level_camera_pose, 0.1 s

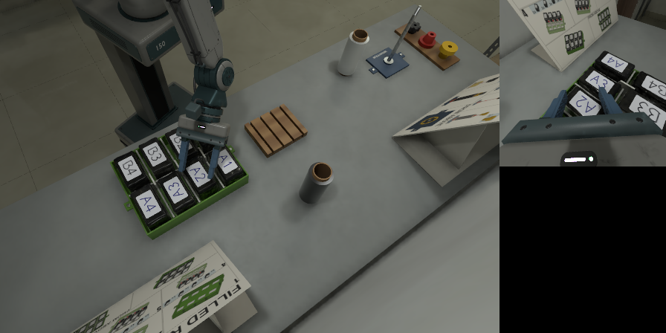R -109 634 308, -20 65 -73, -97 -3 24, 60. Camera 741, 2 89 45, 100 -3 0
R473659327480565427403497524060

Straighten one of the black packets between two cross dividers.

R473659327493567426400497507060
